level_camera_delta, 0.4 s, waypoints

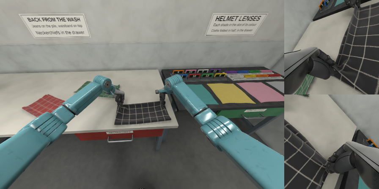R 142 506 483, 2 98 -19, -9 19 98, 0, tips 15 42 125, 22 49 125, 5 48 126. L -157 506 464, -9 98 -17, -49 -19 -85, 0, tips 18 -46 122, 24 -56 126, 6 -43 123. Base. Head 0 42. Camera 1369, 0 67 74, 100 0 0

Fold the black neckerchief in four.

R500518512498500499500t504531485i496480490m499489494 L498518514499496501500t500479489i495521490m499504497 B501500500 E500501
